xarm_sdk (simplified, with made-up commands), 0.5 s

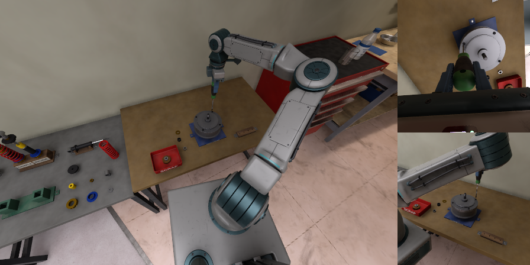R 590 -80 281, 0 0 -100, -100 7 0, 31. Base. Head -12 55. Camera -6 135 797, 55 -12 -82, -22 -98 0
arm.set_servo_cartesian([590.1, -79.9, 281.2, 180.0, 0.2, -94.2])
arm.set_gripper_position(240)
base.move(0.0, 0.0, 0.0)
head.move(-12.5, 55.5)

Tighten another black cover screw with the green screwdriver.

arm.set_servo_cartesian([587.9, -82.3, 271.0, 179.5, 0.3, -106.7])
arm.set_gripper_position(167)
head.move(-12.4, 55.5)
